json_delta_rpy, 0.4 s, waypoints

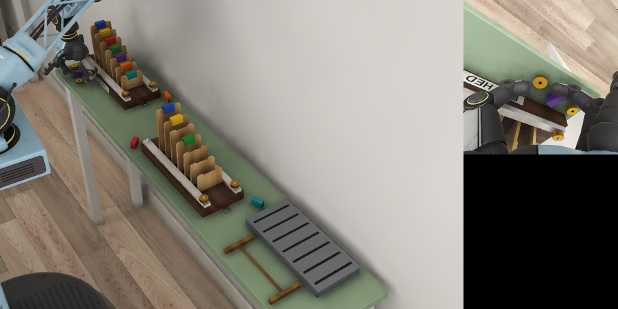R 474 568 20, 6 4 -100, -56 83 0, 34, tips 0 -30 158, 30 125 157, 0 28 160, -30 119 162. Base. Camera -60 -1420 1284, 40 66 -63, 86 -51 0

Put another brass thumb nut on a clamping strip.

{"arm": {"position": {"x": 0.1, "y": -0.5, "z": -16.2}, "rotation": {"roll": -0.1, "pitch": 0.0, "yaw": 0.0}, "grip": 0.14, "thumb": {"thumb_x": 0.0, "thumb_y": 6.1, "thumb_z": 0.0}, "index": {"index_x": 0.0, "index_y": 0.1, "index_z": 0.7}, "middle": {"middle_x": 0.0, "middle_y": -8.4, "middle_z": 0.0}, "ring": {"ring_x": 0.0, "ring_y": 5.5, "ring_z": -5.6}}}
